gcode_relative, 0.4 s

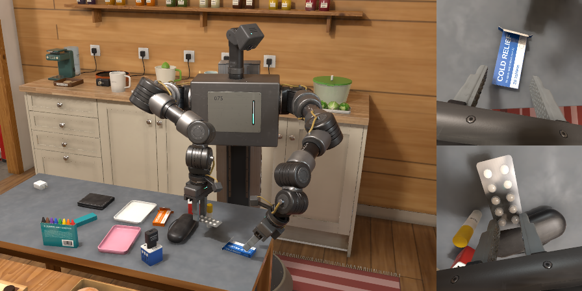R 551 -97 82, -1 0 -100, 91 -42 -1, 29. L 632 84 47, -21 -53 -82, -93 38 0, 60. Base. Camera 1830 126 810, -93 -12 -35, -13 99 1

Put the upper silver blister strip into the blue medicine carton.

T1 G91 G1 X3.9 Y6.6 Z-23.9 A0.1 B-0.1 C1.1 S26.5
